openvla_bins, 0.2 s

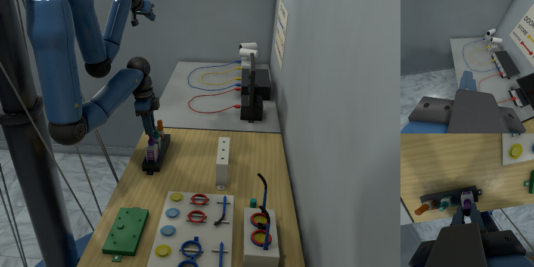R -177 -16 1266, 10 87 47, -11 48 -87, 19. L -220 -533 1644, 36 14 92, 90 22 -39, 0. Base. Camera 766, 0 -87 -49

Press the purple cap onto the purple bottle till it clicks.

128 138 134 128 128 128 30 128 128 128 128 128 128 0 128 128 128
